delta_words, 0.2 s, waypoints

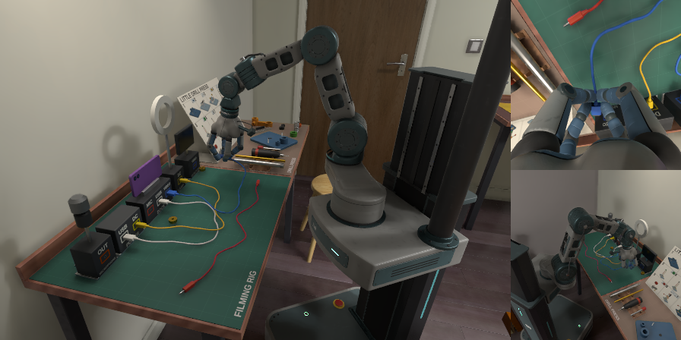R -109 465 1015, -14 98 10, -98 -12 -18, 15, tips 0 -10 154, 12 0 154, 0 24 159, -23 0 159. Base. Camera 1361, 0 46 89, 100 0 0

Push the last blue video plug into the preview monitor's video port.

R left 18 down 16 away 10 ccw 9 tipleft 1 close 15t500509496i483500490m500471485r530500485 B500500500
